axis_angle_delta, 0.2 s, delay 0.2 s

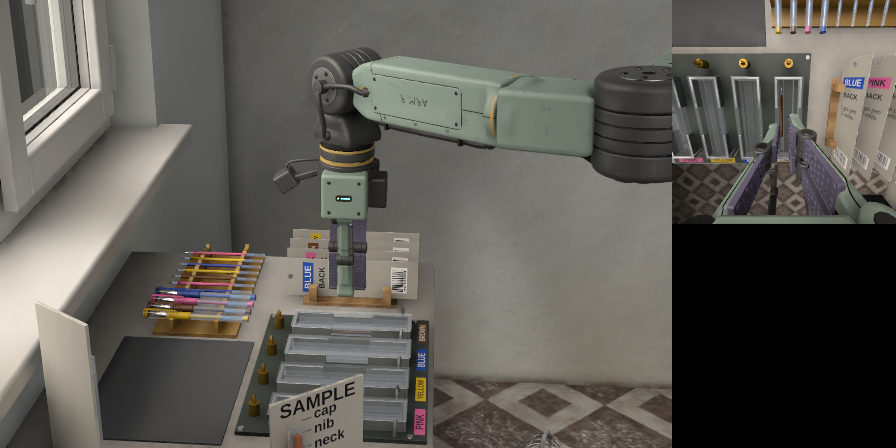R 641 199 74, 0 1 -100, 20 -98 -1, 10. Base. Camera 314 1297 633, 27 -88 -39, -96 -30 0

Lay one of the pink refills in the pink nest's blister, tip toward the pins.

position: 6.9 -4.7 1.0; rotation: 0.97 0.23 0.00 6.4
base: 0.0 0.0 0.0
